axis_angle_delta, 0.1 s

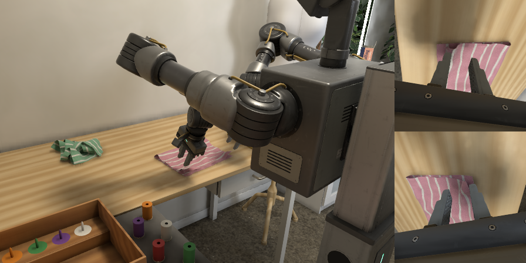R 458 -116 844, 42 -2 -91, -91 -6 -42, 30. L 466 126 845, 42 -3 -91, 90 -5 42, 30. Base. Camera -348 790 1392, 69 -61 -39, -65 -76 4

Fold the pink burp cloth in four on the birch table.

right position: -0.7 -0.6 2.8; rotation: -0.06 0.89 0.44 4.5
left position: 1.3 1.9 2.9; rotation: 0.26 0.76 -0.60 5.0
base: 0.0 0.0 0.0
